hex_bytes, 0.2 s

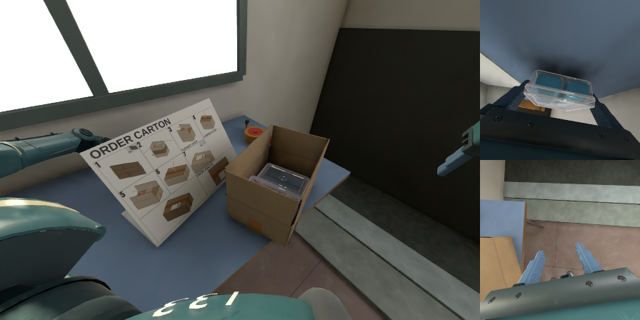R 443 234 240, 19 94 28, 82 0 -57, 60. L -399 447 563, 52 72 46, -66 0 75, 108. Base. Head 23 39. Camera 491, 0 63 78, 100 0 0

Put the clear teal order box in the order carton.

80080080080080080074C9707666977DE7EA7F1123800800800800800
